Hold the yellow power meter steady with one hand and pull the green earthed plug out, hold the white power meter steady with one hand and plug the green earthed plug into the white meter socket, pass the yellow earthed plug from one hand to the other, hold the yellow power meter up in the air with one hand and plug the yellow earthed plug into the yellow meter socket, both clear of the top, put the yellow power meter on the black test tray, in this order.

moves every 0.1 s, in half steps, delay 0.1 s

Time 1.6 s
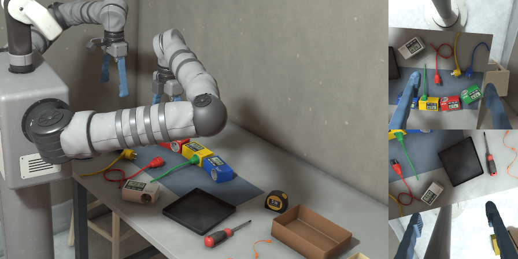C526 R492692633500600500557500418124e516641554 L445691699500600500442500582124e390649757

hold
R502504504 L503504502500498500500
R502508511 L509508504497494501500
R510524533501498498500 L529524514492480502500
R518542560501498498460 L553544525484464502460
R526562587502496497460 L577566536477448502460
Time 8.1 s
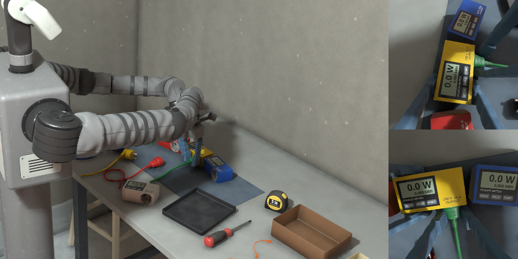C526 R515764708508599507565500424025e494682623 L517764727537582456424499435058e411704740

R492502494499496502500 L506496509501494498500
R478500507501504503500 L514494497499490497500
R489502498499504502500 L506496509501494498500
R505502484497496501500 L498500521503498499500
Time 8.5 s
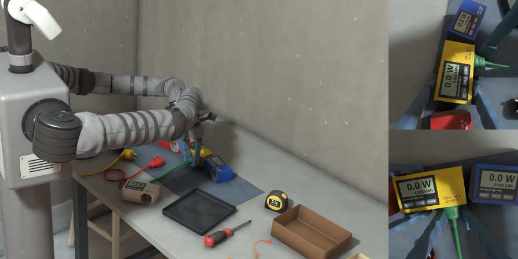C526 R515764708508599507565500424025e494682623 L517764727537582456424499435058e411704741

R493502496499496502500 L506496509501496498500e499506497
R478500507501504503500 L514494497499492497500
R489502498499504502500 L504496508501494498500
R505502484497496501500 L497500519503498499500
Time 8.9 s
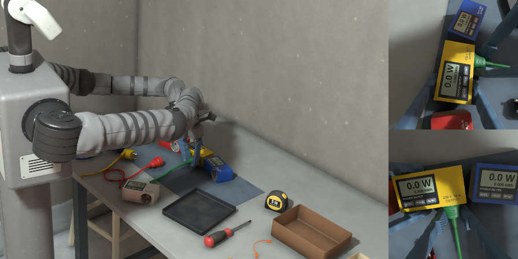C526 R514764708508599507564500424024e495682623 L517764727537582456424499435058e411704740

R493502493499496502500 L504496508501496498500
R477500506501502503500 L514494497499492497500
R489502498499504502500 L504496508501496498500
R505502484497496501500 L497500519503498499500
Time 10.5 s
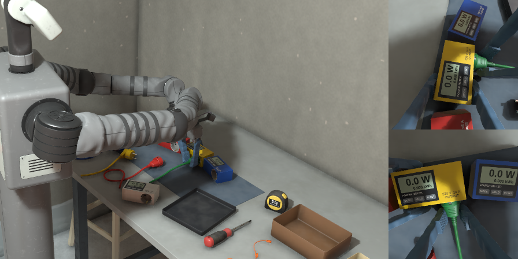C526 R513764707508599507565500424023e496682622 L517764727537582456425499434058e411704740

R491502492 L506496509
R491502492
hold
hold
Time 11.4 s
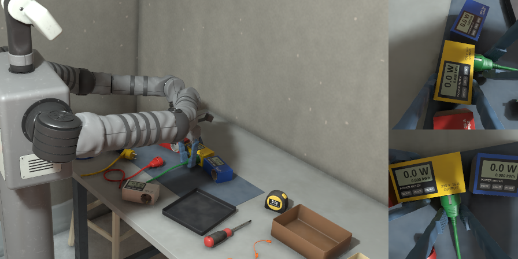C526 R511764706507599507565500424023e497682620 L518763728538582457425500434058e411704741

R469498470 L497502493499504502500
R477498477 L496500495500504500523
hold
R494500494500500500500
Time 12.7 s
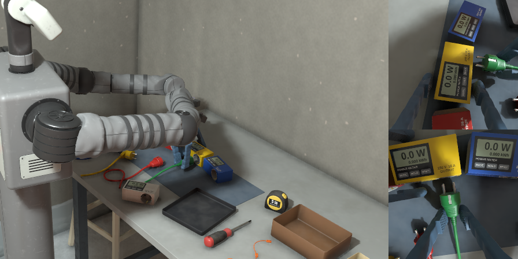C526 R506761700508599507565500424023e502680614 L517761727537582456424500435082e410703741

R492420483497496501500 L480412501505512496500
R484438466497490501500 L470432480510528492500
R476460449499486502500 L461456457516546487500
R470482432499484502500 L453480438523560484500e474492514
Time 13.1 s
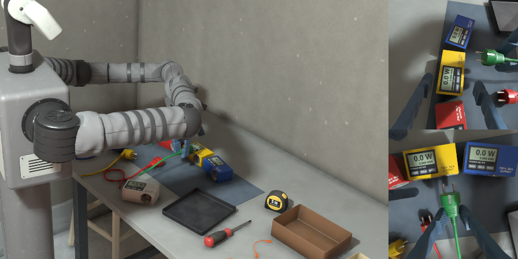C526 R505749698508599507567500426023e505673611 L514748728536582456420503439082e407697746

R469494424499482502500 L449492425525566480500
R466502420499482502500 L446496421528570480500
R467504419497480501500 L446500419528572480500
R466504417497480501500e527502434 L445500420528572480500
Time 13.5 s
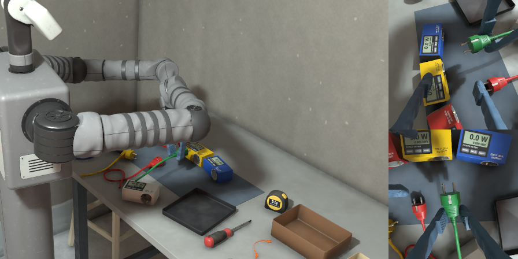C526 R500746687507599508574500433023e511671601 L506745717530585457406519472082e403695748

R466504417497480501500 L446500419528572480500
R466504417499480502500 L446500419528572480500
R466504420499480502500 L446500419528572480500
R466504420499480502500 L445500420527572482500
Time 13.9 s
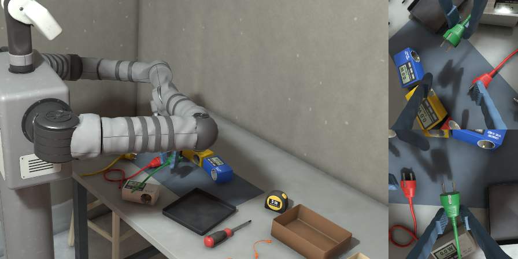C526 R494747673507599508581499442023e515671589 L497745704524589460406532515082e400693750

R465504419499482502500 L446500421528572480500
R466504417499482502500 L448500420528572480500
R466504417499482502500 L448500420528570480500
R467504419497480501500 L448498420528570480500
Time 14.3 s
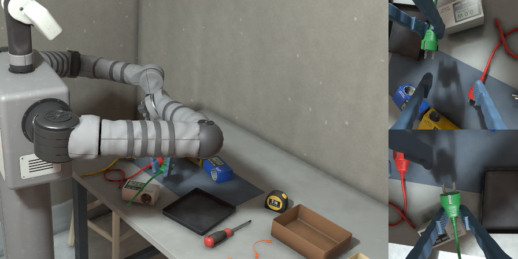C526 R488748660505599509587500451023e518670579 L488745691519592466425536556082e401690751

R466504420498480499500e506500440 L448500420528570480500e525486495
R466502420498480499500 L448500420528572480500e530486491
R465502419499480502500 L448500420528572480500e537484488
R466502420499480502500 L449498421528572480500e542480487
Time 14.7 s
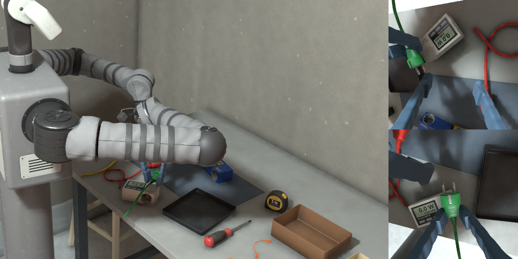C526 R483748647505599509592499461023e519670569 L479745678519595474458532585082e404688750

R466504420499480502500 L449498421528570480500
R466504420500482500500 L450498424527568482500
R470504425500484500500 L452500428525564483500
R475502440500486500500 L462500441522552485500
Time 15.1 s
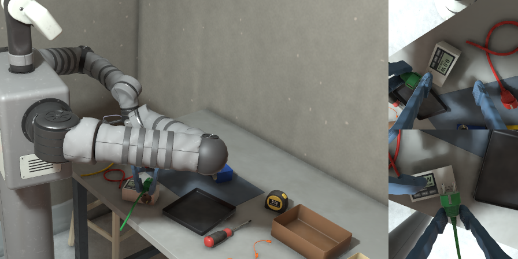C526 R477749634503599510596500471023e519669558 L471745665521596481499519598082e412684748

R483500457497490501500 L474500459514538490500
R489500476497494501500 L485500478509522494500
L492500490
hold
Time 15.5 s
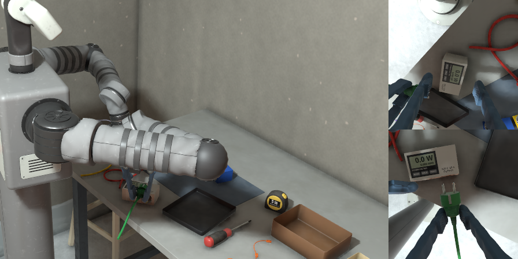C526 R474749626503600510597499478023e519669552 L465745657524596485524509597082e419681744

hold
hold
R501504503 L500506500
R501512503 L501514498
R501528506 L503536499
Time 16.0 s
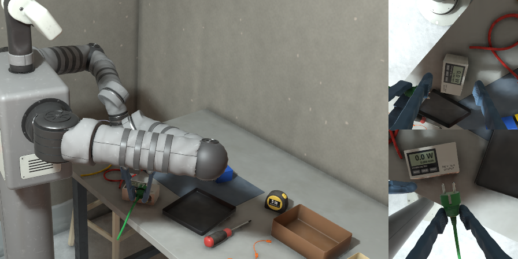C526 R474749625503600509598500478023e519669552 L465745656524596486526508596082e420681744

R503544507 L505556496
R502556508503498499500 L505576496e500528493
R501564510 L508584496e501530491
R501556510e498522513 L508576496
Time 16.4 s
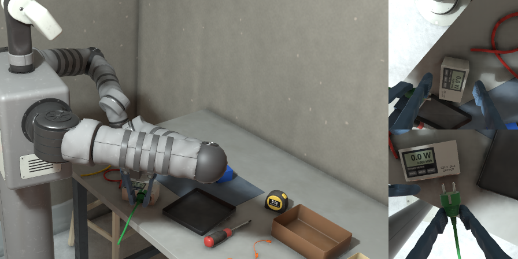C526 R474755626502600509598500478023e519672553 L466753656524596486526508596082e420685743

R502546508e500508514 L505560496
R503526507 L504536498498500499500
L498520499498500499460
L500506500500500500460
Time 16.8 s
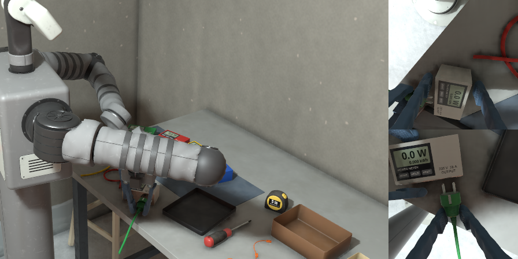C526 R474764628503599510598500479023e519675556 L467763655524596486526508596082e420689741

L500502500500500500460
R500498500
hold
L502500501500500500460
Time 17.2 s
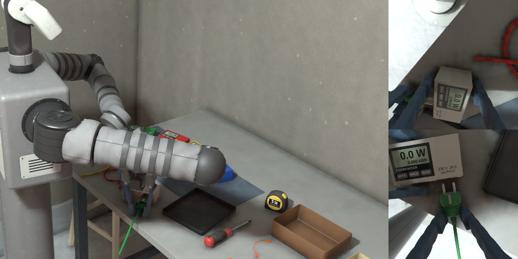C526 R474764628503599510598500479023e519675556 L467764655524596485526508596060e419690741

L502500501500500500490
L502500501500500500490
L500500500500500500490
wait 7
R501500503
R502500508
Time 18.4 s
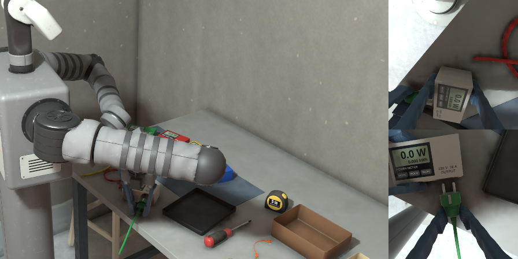C526 R474764628503599510598500479023e519675556 L467764655524596485526508596059e420690741

R504500519498500499500
R504500527
R506500528498502499500
R507500526
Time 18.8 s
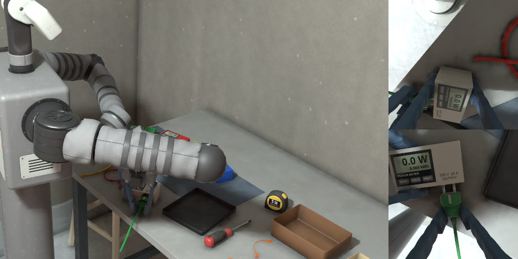C526 R475764631503600510598499479023e519675559 L467764655524596485526508596059e420690741

R506500523 L499500497
R505500522
R506500521 L498500496498502499500
R506498521501500498500 L498500496498504499500
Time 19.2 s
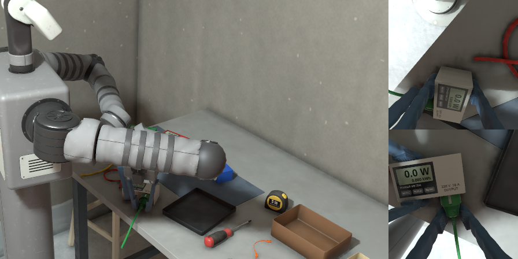C526 R476764635503600509598499478023e519675563 L467764655524596486526508596059e420690741

R507498522 L497500493
R508496524504498498500 L498498489497508501500
R508496527 L497498483497510501500
R507494529506496499500 L496498481497512501500
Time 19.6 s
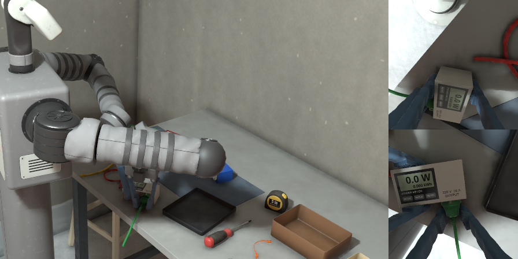C526 R476764637503600509598499478023e519675565 L467764655524596485526508596059e420690741

R508494532507496497500 L495498478497514501500
R509494537 L496496473496516499500
R509494537507494497500 L495496471
R507494536 L495496468494518498500
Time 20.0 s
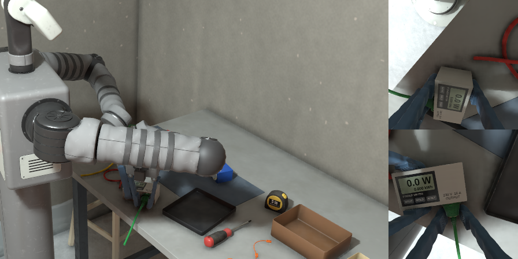C526 R477764639503600509598499479023e519675566 L467764655524596486525508597059e420689741

R506494530508496498500
hold
R505496525508498498500 L496498473495516497500
R504496519 L497498479495514497500
R501500510504500501500 L499498487495508497500
R499502502502502501500 L501500496497504498500
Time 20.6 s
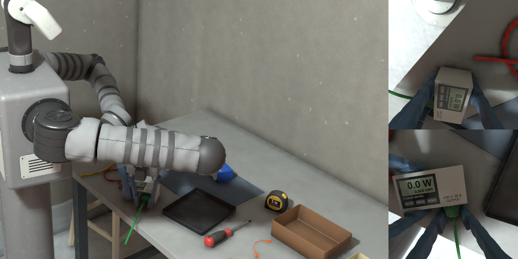C526 R477764639504600509598498480023e519674567 L467764655524596487525507597059e421689741

R496504495 L502500501498500499500
R496504492499504502500 L501500506498498499500
R497504491
hold
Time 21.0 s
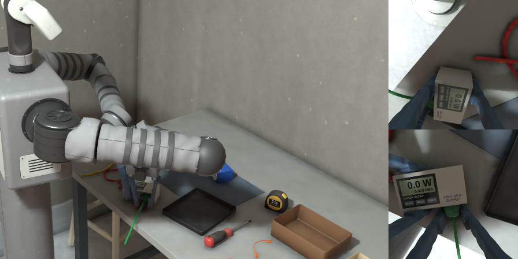C526 R477764639503599510598499479023e519675566 L467764655524596486525508596059e421689741

hold
R499504494 L502500504498498499500
R499502497498500499517 L499500502498500499523
R501502498
hold
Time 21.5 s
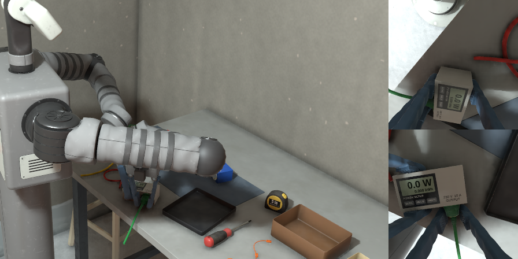C526 R477764639503600509598499478023e519675566 L467764655523596486526508596059e420689741

hold
L500500500
hold
hold
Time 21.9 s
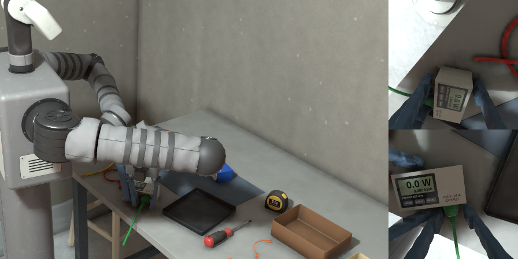C526 R477764639504600509598498478040e519675566 L467764655524596485526509596082e420689742

R500494500 L500494500
R500482500 L499482502
R498456499 L496456502
R501428498 L494432506
R502406501502502501500 L491414511502502501500
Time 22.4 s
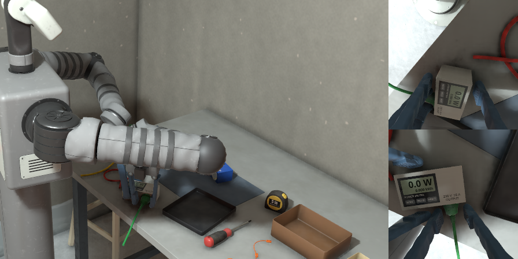C526 R477760639504600509598498478040e519671566 L466760656524596485526509596082e420686743

R505396511507504504500e503448473 L490410522503502502500e495440518
R509400530521508512500e501474448 L491430547508506503500e479444524
R515408553536514519500 L490456570512508503500
R521416574551520529500 L489482596515512503500
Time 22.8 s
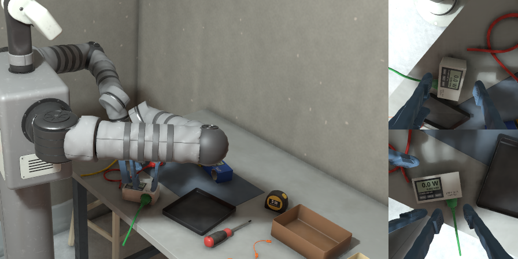C526 R477746640502599513597501476040e520665562 L465748659524596486527507596082e418678745

R524420588560522532503 L488498609518514502476e436448539
R528422593565524536500 L489508618519514503500e436432535
R530422596567526537500 L490510620521514502500e442420529
R533422596568526538500 L492510622522514503500e443424525
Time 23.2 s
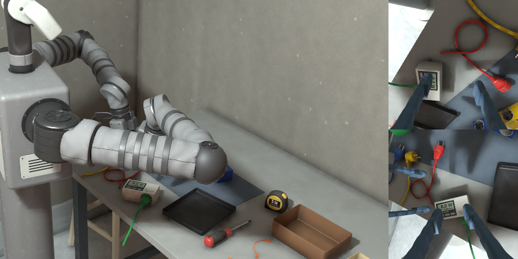C526 R481732653489590542592525469040e518671548 L463746675522597493534499594082e408670752

R533420596569528536500 L489510622521514504500e441440521
R534420594569528536500 L489510622521516504500e441448516
R533420591569526536500 L488510619519514503500e451432509
R530426585564524533500 L489508610518514502500e471410497
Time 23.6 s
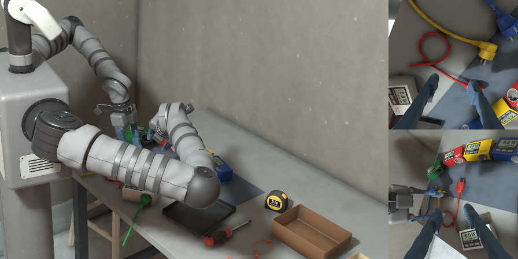C526 R486719669482566573579554471043e515683539 L462748695520598503542489590058e398659755

R527434571557522530500 L492506595516512501500e487400487
R519452551541516522500 L494504570513508502500e498420484
R512472532527510513500 L496502543e503450488
L497500519e504476493
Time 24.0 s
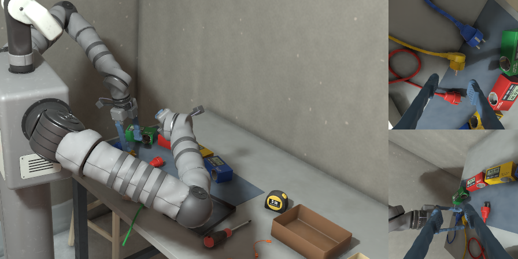C526 R490708681484536592566573483043e511695539 L461749712520597510548481586058e394645755

R503496507
hold
hold
hold
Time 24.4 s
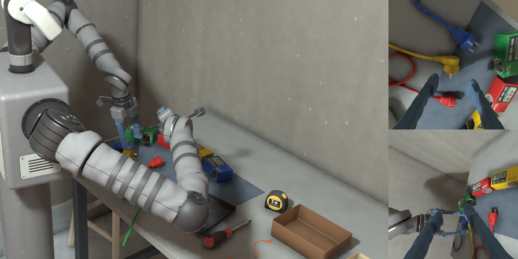C526 R491706683485530594563576486043e510698539 L460749714520597512549480585058e394642754

L502506501
L502516501
L503536502502500501500
L503556502
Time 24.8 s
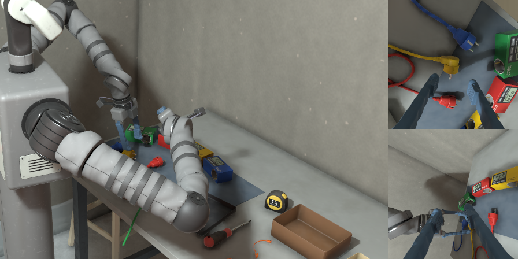C526 R491706683485530594563576486043e510698539 L461751714520597512549480585058e395643754

L505568503501498503500
L503570502501498503500
L503554502
L502534501502500501460
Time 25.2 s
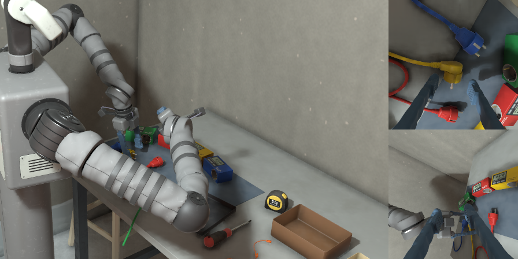C526 R491706683485530594563576486043e510698539 L461761715518598513548480585058e400648754

R500498500 L501516503500500500460
L499506502500500500460
L500502500
L500500500500500500460
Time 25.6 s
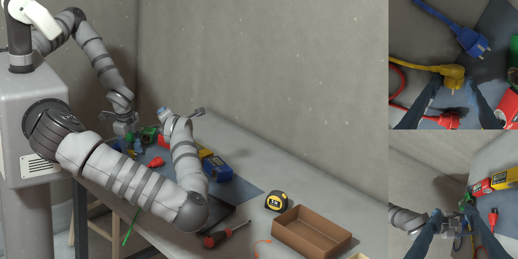C526 R491706683485530594563576486043e510698539 L461764715518598513548480585038e402651753

L500500500500500500490
L500500500500500500490
L500500500500500500490
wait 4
L500492500
L500480500
L500456500
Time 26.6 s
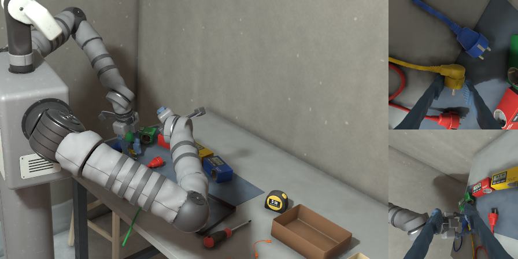C526 R491706683485530594563576486043e510698539 L461764715518598513548480585034e402651753

L500434500500498500500
L503422499497492501500
L507422497494482498500
R501500503 L514434493487466498500
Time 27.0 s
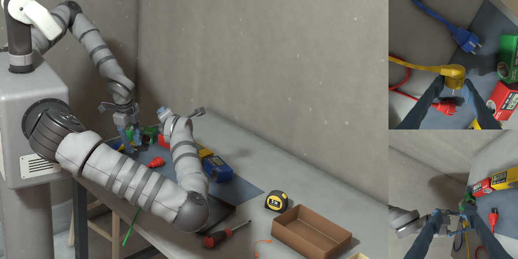C526 R491706683485530594563576486043e510698539 L462754715518598513546480586034e398645754

R499500504 L521446490479450496500
L527454489474436495500
R499502504 L528458487471430493500
R498502503 L529460488471428493500
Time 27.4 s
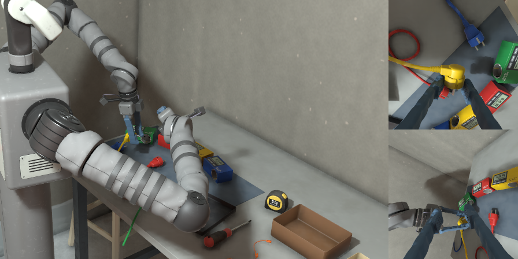C526 R491706683485530594564576486043e510698540 L466744713517598506515492599034e394643755

R498502503 L529460488471428493500
R498502503 L529460488470426495500
R499500504 L529460488468426493500
L529460488469426492500
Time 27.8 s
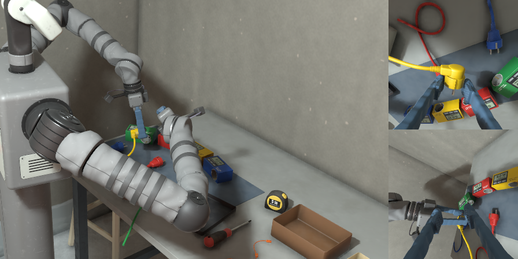C526 R491706684485530594563576486043e510699540 L470738711520598498478506597034e392645756

R499500504 L529460488469428492500
L529458488471428493500
R499502504 L532458488471428493500
L532458488471426493500
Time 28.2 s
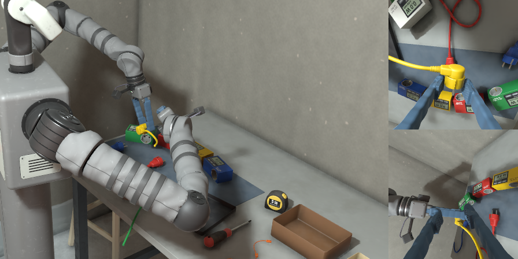C526 R491706685485530594563576486043e510699541 L475731709526596491442523578034e388648757

R498502503 L531460489469426492500e489504502
R498502503 L531460489469426492500
R498502503 L531458489469426492500
R499502504 L531458489469428492500
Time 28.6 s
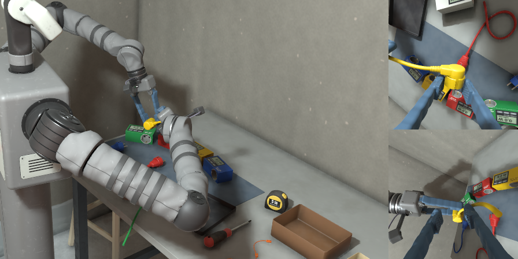C526 R490707685485530594564576486043e510699542 L480724707534593488417536542034e387648757

R499500504 L531460489469428492500
R498500506 L530460491471428493500
L528462490473432494500
L523468491477444495500
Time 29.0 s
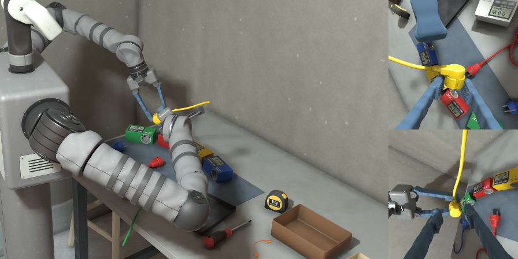C526 R490707686485530594563576486043e510700542 L485718706543590489410543499034e387649757

R499502502 L516476494482458495500
L509486497
L506494499
R500500500 L503498499498496499500
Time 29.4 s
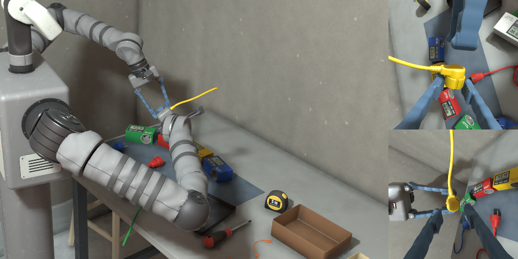C526 R490707686485530594563576486043e510700543 L487714705547588491414544475034e387650757

hold
hold
hold
R499502504
R499504512
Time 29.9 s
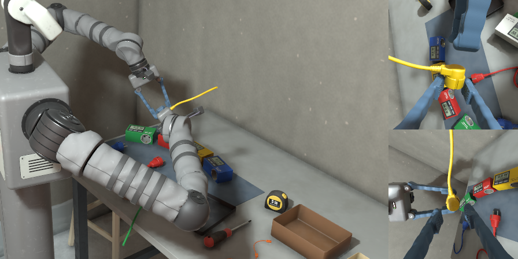C526 R490707686485530594563576486043e510700543 L488714705548588491414544474034e388650757

R495510530502500501500
R494514546503500499500
R491518557
R492516555503500499500
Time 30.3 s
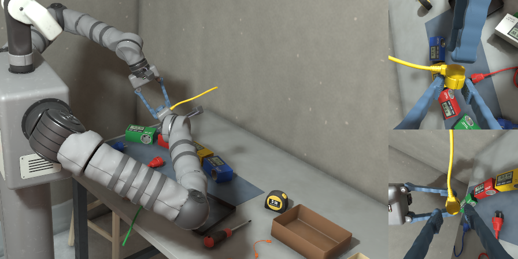C526 R489709691485529594563576487043e510702547 L488714705547588491414544474034e388650757

R494512542
R496508524
R498504511
hold
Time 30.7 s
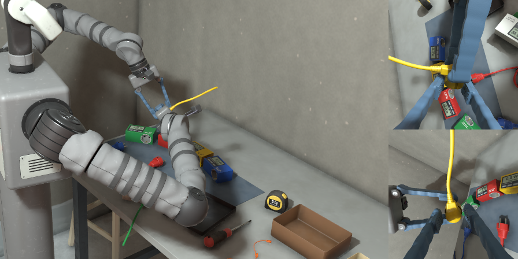C526 R488711698484528595564576488043e510705554 L488714705547588491414544474034e388650757

hold
R500500500500500500460
R500500500500500500460
R500500500500500500460
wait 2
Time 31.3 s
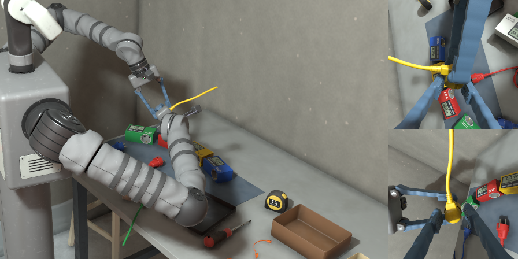C526 R488711698485528595564576487039e510705554 L488714705547588491414544474034e388650757

R500500500500500500470
hold
hold
L500500500500500500523
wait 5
